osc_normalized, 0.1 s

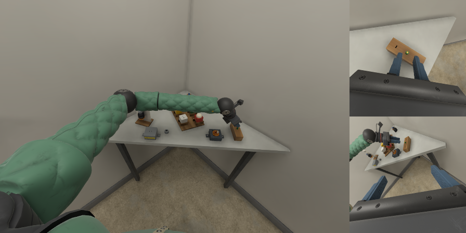R 419 -554 1106, 65 56 -51, 36 -82 -44, 110. L 756 -251 951, 27 -55 -79, -89 -45 0, 28. Base. Camera 141 10 1526, 72 15 -68, 20 -98 -1

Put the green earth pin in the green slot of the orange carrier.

[0.000, 0.000, 0.000, 0.000, 0.000, 0.000, -1.00, 0.026, -0.055, -0.042, -0.006, -0.001, 0.045, 0.50, 0.000, 0.000, 0.000]
